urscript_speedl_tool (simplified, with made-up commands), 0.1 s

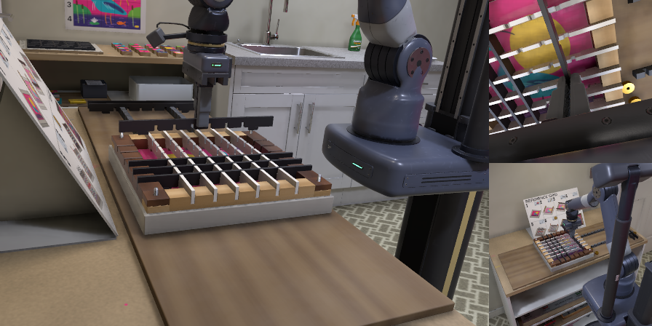R -57 217 823, 0 100 1, -40 -1 92, 4. Base. Camera 329, 3 34 94, 100 -9 0

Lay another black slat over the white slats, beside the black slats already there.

speedl(in_tool([-0.003, -0.148, 0.027, 0.00, 0.00, 0.00]), a=5)
rq_move(255)
set_base([0.000, 0.000, 0.00])
